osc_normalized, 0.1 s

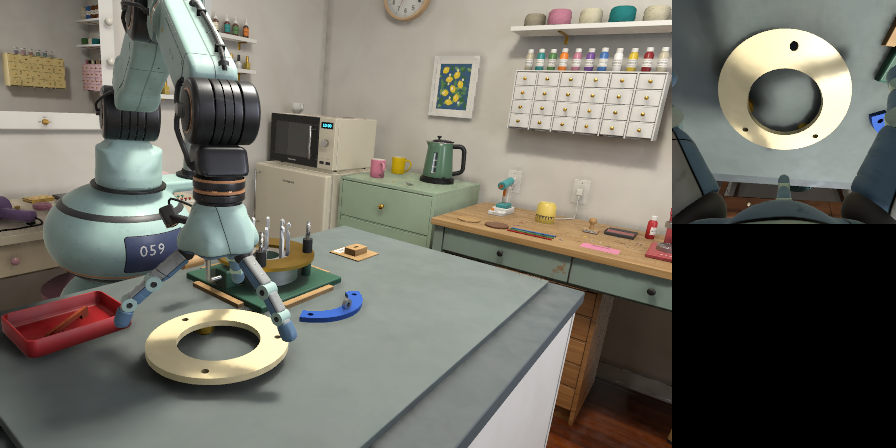R 599 -217 65, 0 0 -100, 38 92 0, 142, tips 0 -109 127, 93 54 130, -94 54 129. Base. Camera 1036 -553 334, -59 76 -25, 78 63 7

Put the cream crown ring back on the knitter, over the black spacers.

[-0.001, 0.001, -0.070, 0.000, 0.000, 0.000, -1.00, 0.000, 0.000, 0.000, 0.000, 0.000, 0.000, 0.000, 0.000, 0.000, 0.000, 0.000, 0.000]
